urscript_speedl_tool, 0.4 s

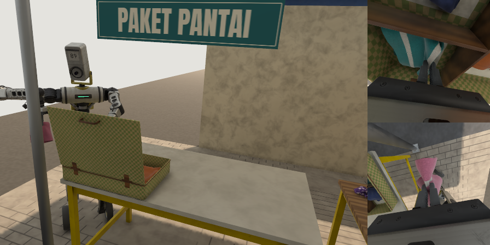R -919 546 1636, 0 100 0, -94 0 33, 7. L -527 747 1435, -13 92 -36, 94 0 -33, 7. Base. Camera 808, 2 28 96, 100 -6 0

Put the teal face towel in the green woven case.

speedl(in_tool([0.000, 0.000, 0.000, 0.00, 0.00, 0.00]), a=5) # right
rq_move(245) # right
speedl(in_tool([0.006, 0.011, 0.016, -0.01, 0.03, 0.01]), a=5) # left
rq_move(244) # left
set_base([0.000, 0.000, 0.000])
